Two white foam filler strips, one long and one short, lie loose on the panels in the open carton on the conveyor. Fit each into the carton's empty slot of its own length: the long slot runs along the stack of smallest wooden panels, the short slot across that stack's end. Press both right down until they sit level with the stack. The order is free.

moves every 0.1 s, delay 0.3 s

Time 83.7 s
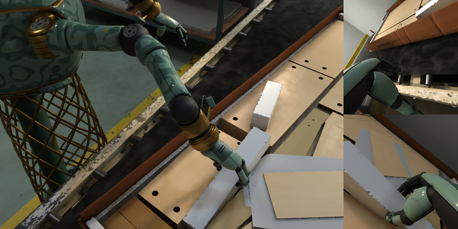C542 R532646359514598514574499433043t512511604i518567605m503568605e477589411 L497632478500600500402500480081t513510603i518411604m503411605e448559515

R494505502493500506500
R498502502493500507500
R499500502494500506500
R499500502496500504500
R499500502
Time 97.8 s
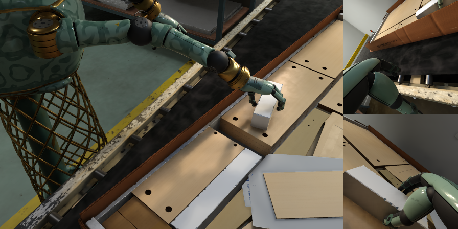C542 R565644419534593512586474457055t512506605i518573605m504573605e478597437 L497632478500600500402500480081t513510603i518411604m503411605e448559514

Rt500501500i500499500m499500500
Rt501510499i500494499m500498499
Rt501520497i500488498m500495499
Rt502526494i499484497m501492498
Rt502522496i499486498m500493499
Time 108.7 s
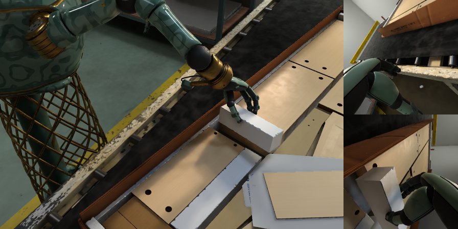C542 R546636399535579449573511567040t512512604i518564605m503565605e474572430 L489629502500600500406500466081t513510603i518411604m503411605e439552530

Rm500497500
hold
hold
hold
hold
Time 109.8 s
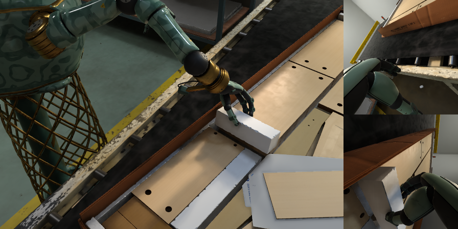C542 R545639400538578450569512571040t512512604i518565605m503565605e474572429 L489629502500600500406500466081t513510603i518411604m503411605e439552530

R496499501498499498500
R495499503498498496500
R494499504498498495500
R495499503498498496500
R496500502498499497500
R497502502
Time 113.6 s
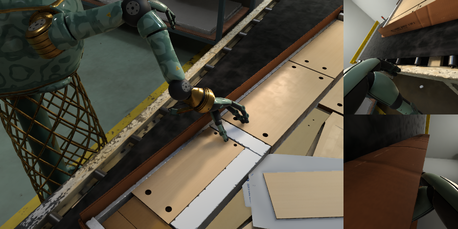C542 R541651401552573456567498575074t513496605i518584605m503582606e477580429 L489629502500600500406500466081t513510603i518411604m503411605e439552530

R499484491502500507500
R500486484504501511500
R500491478506502514500
R500495475506502515500
R500499476505502514500
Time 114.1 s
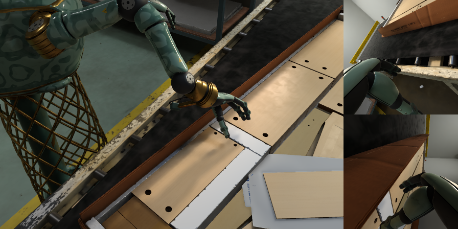C542 R542645399547578458567501575074t513496605i518582605m503582606e475575427 L489629502500600500406500466081t513510603i518411604m503411605e439552530

R498506483504502512500
R497513493502501507500
R497515499
R497512501
R497508502
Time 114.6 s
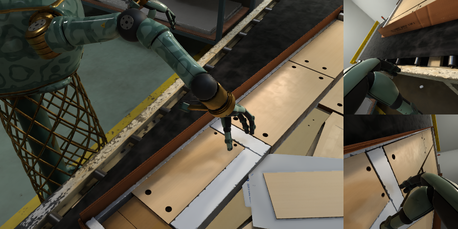C542 R542646387524591465568510573074t513496605i518582605m503582605e476581414 L489629502500600500406500466081t513510603i518411604m503411605e439552530

hold
Ri502500500
R499502500
hold
Ri502499501
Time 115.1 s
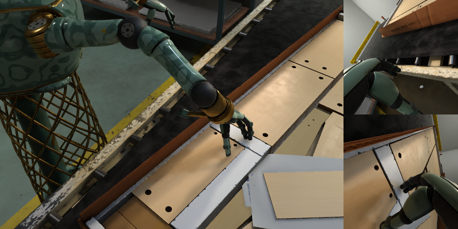C542 R541650387524591465568510573074t513496605i516583605m503582605e477586413 L488629502500600500406500466081t513510603i518411604m503411605e439552530

R498500500i502499501
R498495500
R498484501i502499500
R497470503
R493460505i499500500
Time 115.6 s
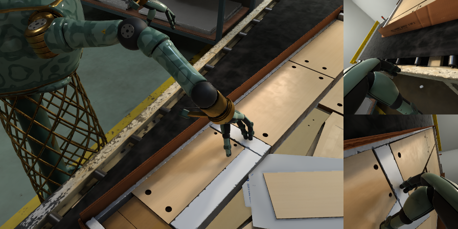C542 R541650387524591466568510573074t513496605i518583606m503582605e477586413 L489629502500600500406500466081t513510603i518411604m503411605e439552530

R488453509
R485455512
R484463514
R486473513
R490484509
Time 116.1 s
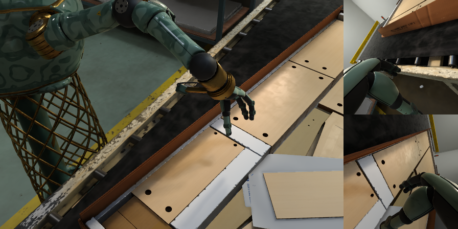C542 R539631389524591465568510573073t513496605i518582606m503582605e474574417 L489629502500600500406500466081t513510603i518411604m503411605e438552530

R493492505
R496497502
hold
hold
hold
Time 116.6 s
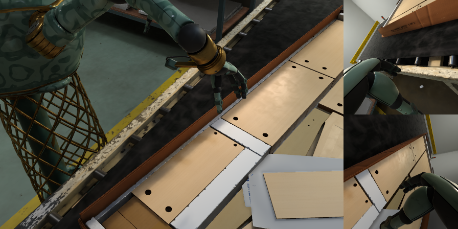C542 R534620394524591465568510573073t513496605i518582606m503582605e470564424 L489629502500600500406500466081t513510603i518411604m503411605e439552530

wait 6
R498499502
hold
hold
hold
hold
hold
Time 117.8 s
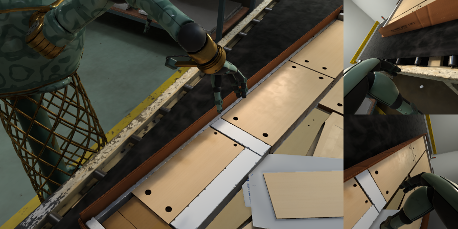C542 R534620394524591465567510573073t513496605i518582606m503582605e469563424 L489629502500600500406500466081t513510603i518411604m503411605e439552530

hold
hold
hold
hold
hold
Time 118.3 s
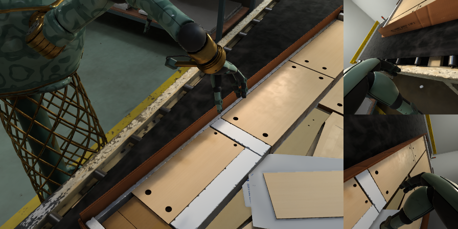C542 R534620394524591465567510573073t513496605i518582606m503582605e469563424 L489629502500600500406500466081t513510603i518411604m503411605e439552530

hold
hold
hold
hold
hold
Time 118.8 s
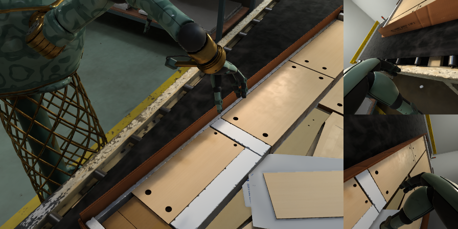C542 R534620394524591465567510573073t513496605i518582606m503582605e469563424 L489629502500600500406500466081t513510603i518411604m503411605e439552530

done
